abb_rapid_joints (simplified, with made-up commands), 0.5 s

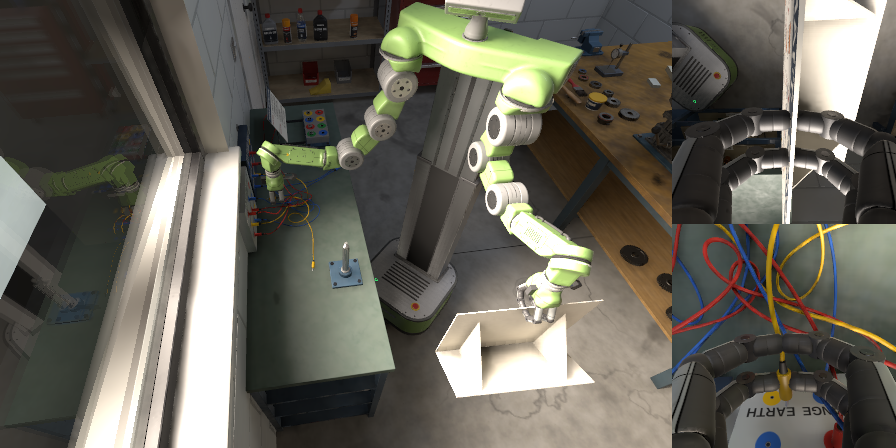R joints 41 15 12 79 132 132 42, 428 -496 110, 1 0 -100, 67 74 1, 0, tips 18 -6 130, 18 5 130, -18 10 129, -18 -10 129. L joints 46 -19 89 46 114 155 -66, 365 492 280, 0 1 -100, 70 72 1, 0, tips 18 13 129, 18 -2 128, -18 -2 129, -18 13 129. Torso joints 807. Base. Camera 1071 376 1250, -48 -41 -78, -64 77 -1
T_ROB_R: MoveAbsJ [41.1,15.1,11.6,78.6,131.9,132.5,42.4], v10, fine, tool0;
T_ROB_R: g_MoveTo 0.0;
T_ROB_R: Set_thumb [18.2,-5.8,129.5];
T_ROB_R: Set_index [18.4,4.5,129.5];
T_ROB_R: Set_middle [-18.4,10.3,128.6];
T_ROB_R: Set_ring [-18.4,-10.5,128.6];
T_ROB_L: MoveAbsJ [46.1,-18.8,89.2,45.5,114.0,154.9,-66.4], v10, fine, tool0;
T_ROB_L: g_MoveTo 0.0;
T_ROB_L: Set_thumb [18.4,12.6,129.1];
T_ROB_L: Set_index [18.4,-1.7,128.4];
T_ROB_L: Set_middle [-18.4,-1.8,128.6];
T_ROB_L: Set_ring [-18.4,12.8,129.4];
Set_torso [807.1];
Set_base [0.0,0.0,0.0];

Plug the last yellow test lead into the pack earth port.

T_ROB_R: MoveAbsJ [43.5,21.4,2.9,69.1,143.9,111.2,52.4], v150, fine, tool0;
T_ROB_R: Set_thumb [18.4,14.0,112.9];
T_ROB_R: Set_index [18.4,-24.6,103.0];
T_ROB_R: Set_middle [-18.4,-19.6,105.1];
T_ROB_R: Set_ring [-18.4,19.5,105.1];
T_ROB_L: MoveAbsJ [46.1,-19.0,89.3,45.8,114.0,154.9,-66.3], v10, fine, tool0;
T_ROB_L: Set_thumb [18.4,1.6,121.2];
T_ROB_L: Set_index [18.4,14.4,114.6];
T_ROB_L: Set_middle [-18.4,14.2,115.5];
T_ROB_L: Set_ring [-18.4,-5.1,116.5];
